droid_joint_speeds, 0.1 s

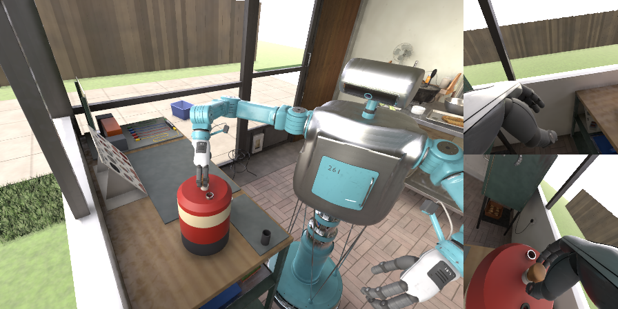R joints 90 86 -71 102 102 -67 -14, 450 -425 321, -1 1 -100, 87 50 -1, 40, tips 15 19 124, 21 74 125, 3 74 125. L joints 73 35 -43 96 70 -75 49, 563 102 358, -9 -54 -84, -98 18 0, 50, tips 15 -14 124, 21 -79 125, 4 -79 126. Torso joints 348. Base. Camera 949 -44 832, -73 -41 -55, -51 86 5

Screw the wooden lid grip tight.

[0.01, -0.50, 0.02, -0.97, 0.82, -0.90, -2.12, 0.58, 0.000, 0.000, 0.000, 0.000, 0.000, 0.000, 0.000, 0.000, 0.000, -0.03, 0.00, -0.01, 0.00, -0.01, 0.02, -0.01, 0.48, 0.000, 0.000, 0.000, 0.000, 0.000, 0.000, 0.000, 0.000, 0.000, 0.010, 0.000, 0.000, 0.00]
